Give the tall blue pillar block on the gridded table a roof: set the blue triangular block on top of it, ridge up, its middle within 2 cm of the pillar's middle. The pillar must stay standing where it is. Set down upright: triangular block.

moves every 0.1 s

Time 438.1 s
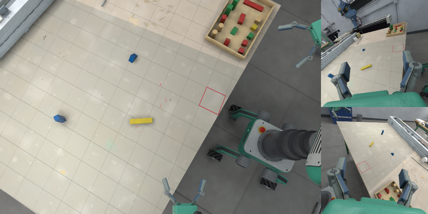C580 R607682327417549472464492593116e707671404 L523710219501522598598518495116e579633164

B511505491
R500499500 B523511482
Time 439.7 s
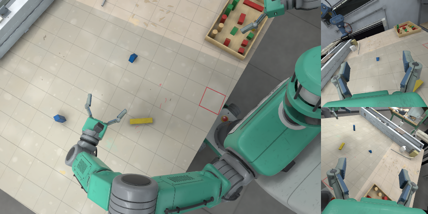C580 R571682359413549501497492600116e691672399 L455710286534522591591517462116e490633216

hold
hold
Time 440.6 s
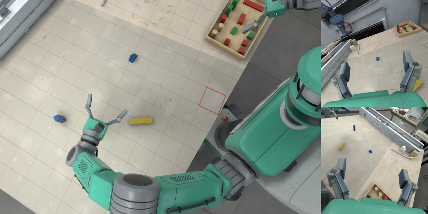C580 R571682359413549501497492600116e691671399 L456711287534523591591517462116e489634217

L503519531494502502460
L503526540492502502500
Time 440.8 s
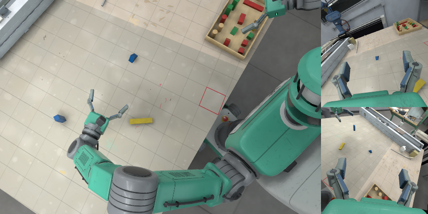C580 R571682359413549501497492600116e691671399 L456715293535527590590517460116e488635222

L504529543490502503500
L504529543490502503460e498513548
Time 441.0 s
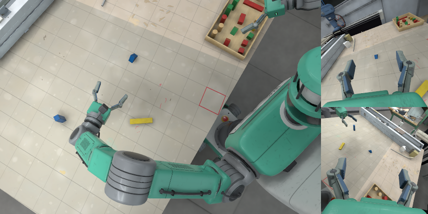C580 R570682359413549501497492600116e691671399 L457721303536534587589515457084e487638231

L503530543490502503480
L503531542489502503500
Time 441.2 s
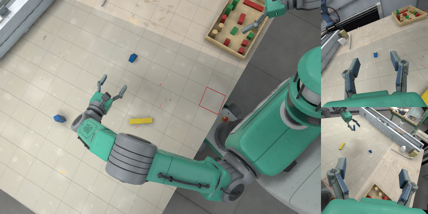C580 R571682359413549501497492600116e691671399 L457728312537541583588514454073e487641241

L503531541489502504500
L503531541489502504500
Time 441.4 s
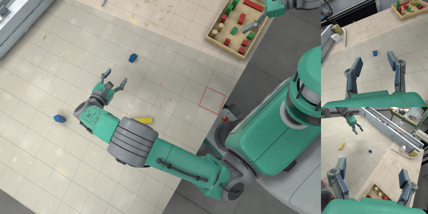C580 R571682360413549501497492600116e691671399 L458735321538549579586512451064e487645250

L503532540488502504500
L503533539487503504500e511528548
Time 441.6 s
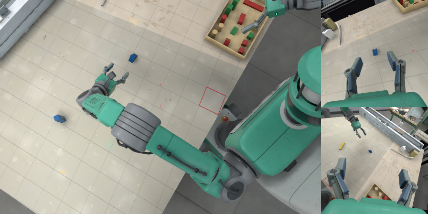C580 R571682359413549501497492600116e691671399 L458742330538556573585510449064e489650260

L503533538487503504500e514531548
L504533535486503505500
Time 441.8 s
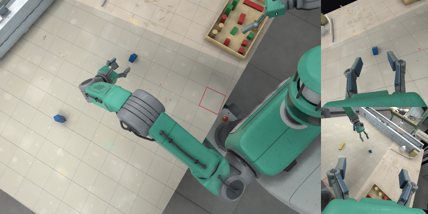C580 R571682360413549501497492600116e691671399 L459750338538564566583507445064e491657270

L505529528486503505500
L505523522487503504500
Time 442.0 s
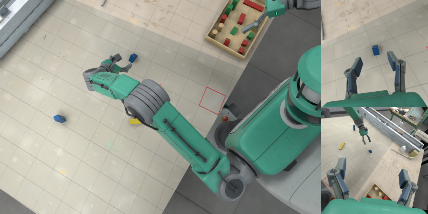C580 R571682360413549501497492600116e691671399 L460757345538572558582503442064e495663278

L504515513490502503500
L503508505493501503500
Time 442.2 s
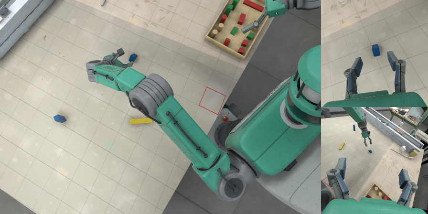C580 R571682360413549501497492600116e691671399 L461761348538577551580500441064e497667283

L501502501
L500500500
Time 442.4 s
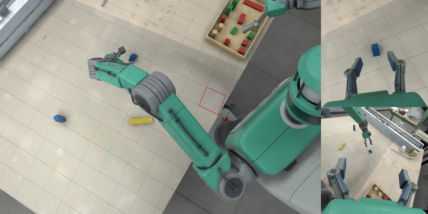C580 R571682360413549501497492600116e691671399 L461762349536579549580500440064e499668284

hold
L500499498500500500500
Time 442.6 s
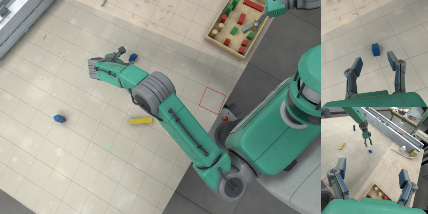C580 R571682360413549501497492600116e691671399 L461762349536579549580500440064e499668284

hold
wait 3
L500498498
